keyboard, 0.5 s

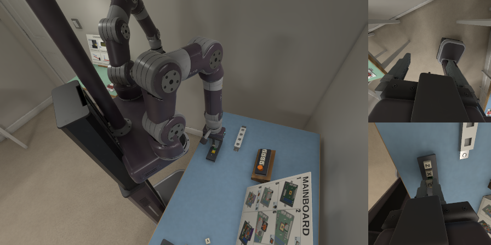R 53 744 502, 1 100 0, 90 -1 -43, 17. L -225 599 1008, 0 100 0, 55 0 -84, 94. Base. Camera 805, -10 74 66, 99 13 0

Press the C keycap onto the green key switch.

R> d1 f7 s2 x17
